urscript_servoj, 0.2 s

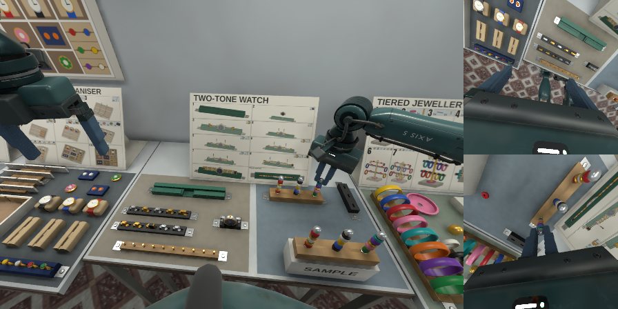R joints 84 64 -86 107 -93 89 -88, 439 -312 102, 0 0 -100, 76 65 0, 13. L joints 114 57 -88 108 -71 106 -126, 403 259 289, 1 0 -100, 0 -100 0, 110. Torso joints 315. Base. Camera 114 -10 493, 76 -9 -64, -11 -99 0
servoj([1.4700, 1.1176, -1.5088, 1.8589, -1.6240, 1.5544, -1.5440]) # right
rq_move(224) # right
servoj([1.9881, 0.9984, -1.5366, 1.8880, -1.2341, 1.8585, -2.1988]) # left
rq_move(0) # left
set_torso([0.315])
set_base([0.000, 0.000, 0.0000])

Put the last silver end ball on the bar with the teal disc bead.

servoj([1.4623, 1.1145, -1.5061, 1.8525, -1.6248, 1.5543, -1.4297]) # right
rq_move(254) # right
servoj([1.9877, 0.9971, -1.5369, 1.8867, -1.2344, 1.8584, -2.1990]) # left
set_base([0.000, 0.000, -0.0001])
